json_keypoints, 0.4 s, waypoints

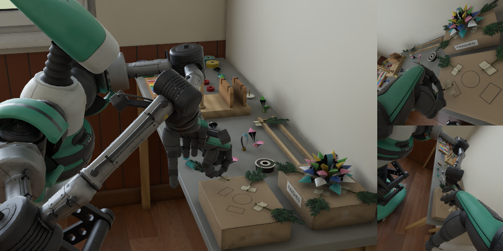R 405 -236 271, 0 0 -100, -2 100 0, 96, tips 15 -12 123, 21 106 124, 4 106 125, -13 107 122, -28 104 102. L 470 33 98, 1 0 -100, -58 -81 -1, 0, tips 17 -38 107, 19 -52 108, 7 -44 65, -10 -42 57, -22 -41 52. Base. Camera 530 -1134 774, -10 90 -42, 99 11 0
{"right": {"points": [404.8, -236.5, 391.0, 406.2, -294.1, 270.8, 404.2, -178.1, 271.2], "thumb": [15.0, -12.1, 123.1], "index": [21.1, 105.7, 124.2], "middle": [4.0, 106.3, 125.3], "ring": [-12.5, 106.7, 121.6], "little": [-28.1, 104.4, 102.2]}, "left": {"points": [468.9, 33.0, 218.0, 464.0, 25.0, 98.0, 475.6, 41.2, 98.1], "thumb": [17.5, -37.8, 106.6], "index": [19.5, -52.0, 107.9], "middle": [6.8, -44.2, 64.5], "ring": [-10.5, -42.3, 57.1], "little": [-21.8, -41.2, 52.2]}, "base": [0.0, 0.0, 0.000]}

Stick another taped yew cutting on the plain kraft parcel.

{"right": {"points": [405.9, -236.7, 390.5, 407.2, -294.3, 270.3, 405.2, -178.3, 270.7], "thumb": [14.9, -12.0, 123.1]}, "left": {"points": [469.2, 32.9, 213.7, 464.2, 24.9, 93.6, 475.9, 41.3, 93.7], "thumb": [17.4, -40.9, 105.2], "index": [20.0, -48.4, 105.7], "middle": [6.8, -44.3, 64.6], "ring": [-10.2, -42.1, 57.2], "little": [-21.4, -41.2, 52.2]}, "base": [0.3, 0.0, 0.000]}
